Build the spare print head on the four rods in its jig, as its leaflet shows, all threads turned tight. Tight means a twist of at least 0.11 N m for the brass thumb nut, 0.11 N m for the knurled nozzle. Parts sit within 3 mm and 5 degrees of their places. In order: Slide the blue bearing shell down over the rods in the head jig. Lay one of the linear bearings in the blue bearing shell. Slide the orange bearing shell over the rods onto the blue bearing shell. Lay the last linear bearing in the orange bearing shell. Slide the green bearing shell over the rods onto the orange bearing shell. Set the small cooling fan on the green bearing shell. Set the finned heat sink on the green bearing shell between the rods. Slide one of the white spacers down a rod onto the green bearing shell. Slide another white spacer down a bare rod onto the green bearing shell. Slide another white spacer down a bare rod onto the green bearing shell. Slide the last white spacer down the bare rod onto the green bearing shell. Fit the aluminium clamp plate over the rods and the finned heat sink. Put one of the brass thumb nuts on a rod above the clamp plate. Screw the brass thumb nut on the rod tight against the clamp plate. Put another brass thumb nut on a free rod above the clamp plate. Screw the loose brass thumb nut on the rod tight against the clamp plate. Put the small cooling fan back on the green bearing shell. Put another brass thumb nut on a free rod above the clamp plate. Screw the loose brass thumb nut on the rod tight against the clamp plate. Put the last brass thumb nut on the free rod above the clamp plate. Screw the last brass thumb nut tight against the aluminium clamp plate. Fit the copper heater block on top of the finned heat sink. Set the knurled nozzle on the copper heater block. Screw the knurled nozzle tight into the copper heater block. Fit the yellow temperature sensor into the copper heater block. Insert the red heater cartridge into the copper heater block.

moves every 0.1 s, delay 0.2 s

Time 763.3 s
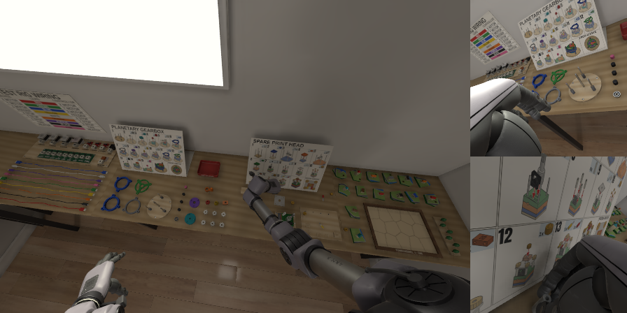C557 R549727343500600500593500538000t514539624i521558626m505550624r489540559l473538554e548645263 L404667246500600500546500411096t515512623i526395624m505394625r484394622l460398603e447643154 E472558

R511465477500493500500
R515464465500490500500t502510497r500501499l500501498
R519466457500488500500
R521470456500487500500
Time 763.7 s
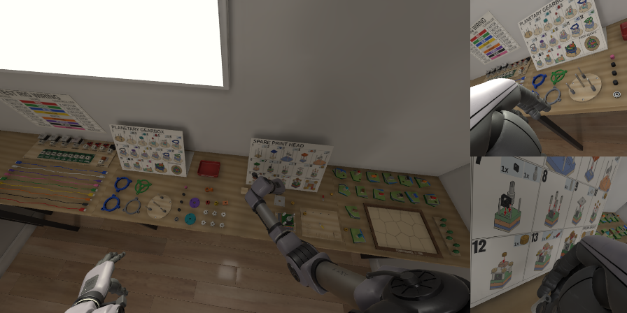C557 R551715337499600500590500544000t514539624i521558626m505551624r488541557l473539552e553648252 L404667246500600500546500411096t515512623i526395624m505394625r484394622l460398603e447643154 E472558

R522473455500486499500r500501499l500501500
R522476454499486499500
R522479452499485500500
R523483451500485500500
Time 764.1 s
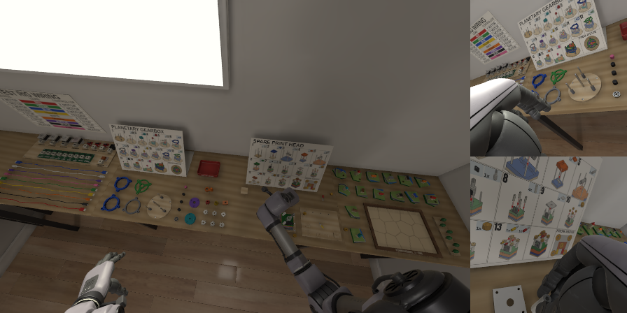C557 R560702318500600501579500561000t515539624i521558626m505551624r488542556l472540551e565650227 L404667246500600500546500411096t515512623i526395624m505394625r484394622l460398603e447643154 E472558

R521491456500487500500
R518498463500488500500
R512507476500492500500
R505513488
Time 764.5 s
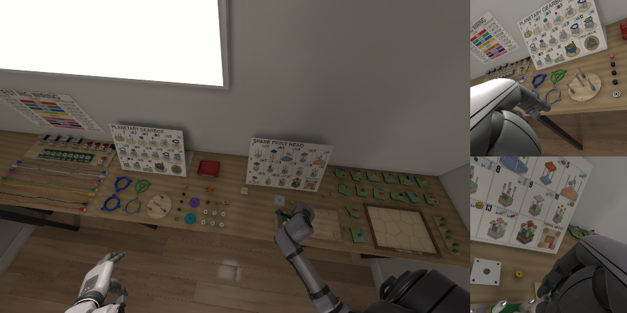C557 R569696298500600500565500576000t515539624i521558626m505551624r488543556l472540551e578643204 L404667246500600500546500411096t515512623i526395624m505394625r484394622l460398603e447643154 E472558

R501510496500499500500m500499500
hold
R501501500
hold
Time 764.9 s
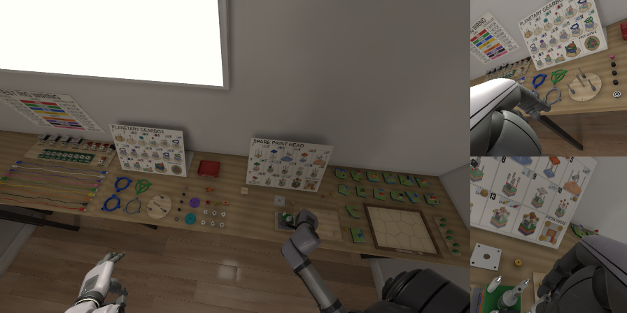C557 R571700293500600500561500579000t515539624i521558626m505551625r488543556l472540551e583638197 L404667246500600500546500411096t515512623i526395624m505394625r484394622l460398603e447643154 E472558

hold
hold
R499500499501500500500
R498501498503500499500
R498502497505500498500i499490497m500500499
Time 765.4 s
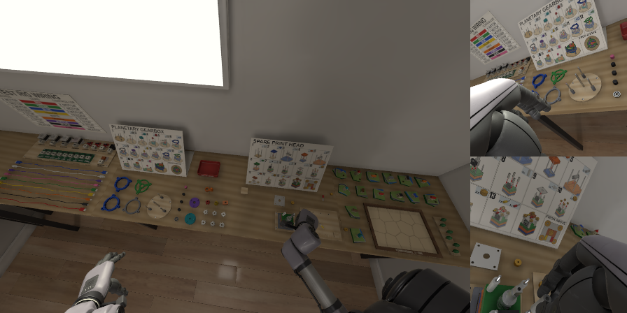C557 R571700293500600500561500579000t515539624i521558626m505551625r488543556l472540551e583638197 L404667246500600500546500411096t515512623i526395624m505394625r484394622l460398603e447643154 E472558

R498502498506500498500
R499503499504500499500
R499505499502500500500
R500506499t502506498i499492497m500501501
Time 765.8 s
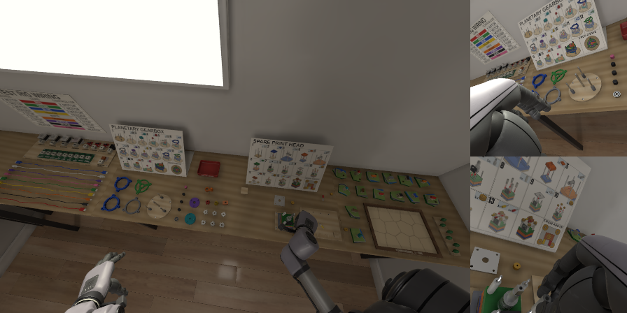C557 R571701293502600507561493579000t515539624i521558626m505551624r488543556l472540551e581637194 L404667246500600500546500411096t515512623i526395624m505394625r484394622l460398603e447643154 E472558

R500506500
R500505500
R500507500t501508498i499492497
R500498500t501507498i499493497
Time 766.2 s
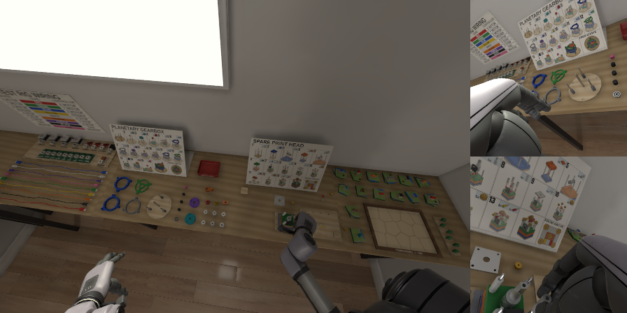C557 R571703293502600509561492579001t515539624i521557626m505551624r488543556l472540551e580637194 L404667246500600500546500411096t515512623i526395624m505394625r484394622l460398603e447643154 E472558

hold
hold
Rr500500501
hold
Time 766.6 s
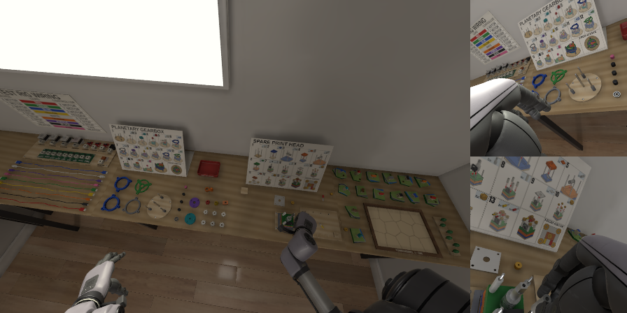C557 R571703292502600508561492579001t515539624i521558625m505552625r488543556l472540551e580637194 L404667246500600500546500411096t515512623i526395624m505394625r484394622l460398603e447643154 E472558

hold
R500497500
R500494501
R500494501
R500495500
R500497500
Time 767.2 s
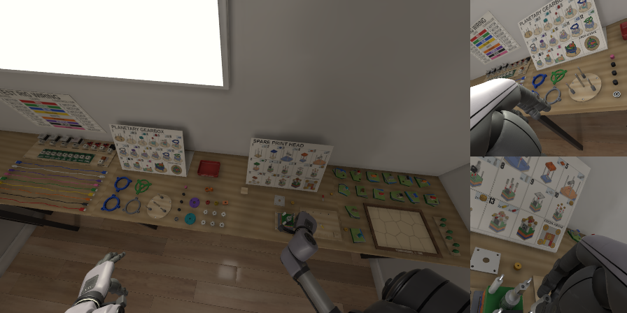C557 R571701293502600508561492579001t515539624i521558625m505552625r488543557l472540551e580637193 L404667246500600500546500411096t515512623i526395624m505394625r484394622l460398603e447643154 E472558

hold
hold
R500501500
R501503500498500500500
